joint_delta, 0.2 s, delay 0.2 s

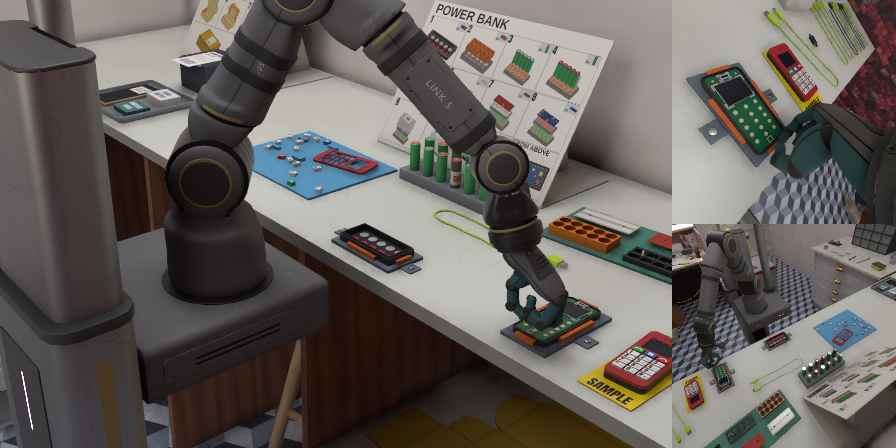R joints 39 20 -11 117 -14 26 43, 316 -319 30, -4 27 -96, 17 -95 -28, 0, tips 15 31 91, 16 44 92, 6 37 57. Torso joints 506. Base. Camera -480 -923 640, 56 70 -44, 78 -63 0

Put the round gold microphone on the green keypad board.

R498517489493496490512500t500503498i500497498m500500501 B500500500
